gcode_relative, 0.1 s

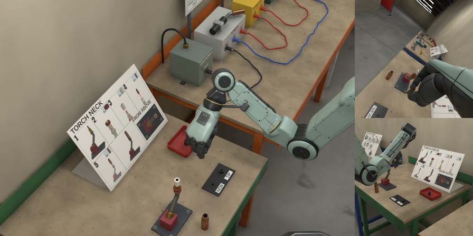R 523 172 233, 1 4 -100, 11 99 5, 0, tips 19 43 148, 22 68 150, 8 54 76, -13 51 68. Camera 101 1042 1434, 35 -59 -73, -87 -50 -2

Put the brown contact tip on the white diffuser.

G91 G1 X5.2 Y21.2 Z8.1 A0.0 B0.0 C3.1 S0.3
